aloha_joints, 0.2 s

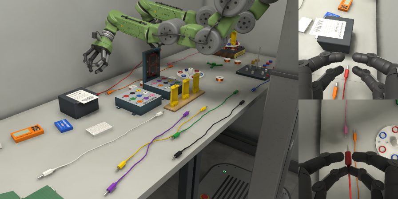R joints -24 33 49 22 90 152 -45, 596 -74 140, -2 -46 -89, -100 6 0, 12, tips 18 -14 131, 18 14 130, -18 6 143, -18 -6 143. L joints 2 25 56 18 94 120 -45, 623 396 140, -4 69 -72, 100 8 2, 12, tips 18 14 131, 18 -14 130, -18 -16 147, -18 16 147. Torso joints 670. Base. Camera -292 1196 560, 54 -72 -43, -80 -60 0
[0.029, 0.431, 0.980, 0.321, 1.642, 2.100, -0.778, 0.09, 0.018, 0.014, 0.131, 0.018, -0.014, 0.130, -0.018, -0.016, 0.147, -0.018, 0.016, 0.147, -0.417, 0.571, 0.861, 0.382, 1.574, 2.650, -0.787, 0.09, 0.018, -0.014, 0.131, 0.018, 0.014, 0.130, -0.018, 0.006, 0.143, -0.018, -0.006, 0.143, 0.670, 0.000, 0.000, 0.000]

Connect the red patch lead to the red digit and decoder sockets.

[0.021, 0.429, 0.986, 0.319, 1.633, 2.109, -0.780, 0.09, 0.018, 0.014, 0.130, 0.018, -0.014, 0.130, -0.018, -0.016, 0.147, -0.018, 0.016, 0.147, -0.410, 0.559, 0.873, 0.386, 1.576, 2.650, -0.794, 0.09, 0.018, -0.014, 0.130, 0.018, 0.014, 0.130, -0.018, -0.006, 0.137, -0.018, 0.006, 0.137, 0.670, -0.003, -0.041, 0.000]
